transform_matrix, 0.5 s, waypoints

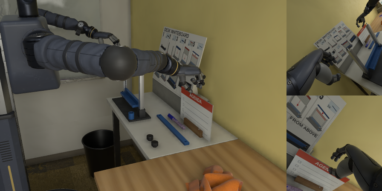R 630 -290 198, 42 -2 -91, 91 -3 42, 26, tips 15 27 124, 24 68 126, 6 68 125, -10 40 66, -21 39 60. L 463 278 256, 38 -31 -87, -68 55 -49, 36, tips 15 -21 124, 21 -72 125, 4 -72 125, -12 -73 122, -27 -75 109. Camera 19 -1165 571, 37 85 -36, 92 -40 0
right matrix: 0.038 0.907 0.420 0.630 0.999 -0.034 -0.016 -0.290 0.000 0.421 -0.907 0.198; gripper: 0.026; thumb: 0.015 0.027 0.124; index: 0.024 0.068 0.126; middle: 0.006 0.068 0.125; ring: -0.010 0.040 0.066; little: -0.021 0.039 0.060
left matrix: -0.634 -0.676 0.376 0.463 -0.773 0.554 -0.309 0.278 0.001 -0.486 -0.874 0.256; gripper: 0.036; thumb: 0.015 -0.021 0.124; index: 0.021 -0.072 0.125; middle: 0.004 -0.072 0.125; ring: -0.012 -0.073 0.122; little: -0.027 -0.075 0.109

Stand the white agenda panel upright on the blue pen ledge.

right matrix: 0.044 0.979 0.197 0.641 0.999 -0.043 -0.009 -0.288 -0.001 0.198 -0.980 0.153; thumb: 0.015 0.026 0.125; index: 0.024 0.067 0.126; middle: 0.006 0.067 0.125; ring: -0.010 0.040 0.065; little: -0.021 0.039 0.059
left matrix: -0.634 -0.676 0.375 0.463 -0.773 0.554 -0.309 0.278 0.001 -0.486 -0.874 0.256; gripper: 0.035
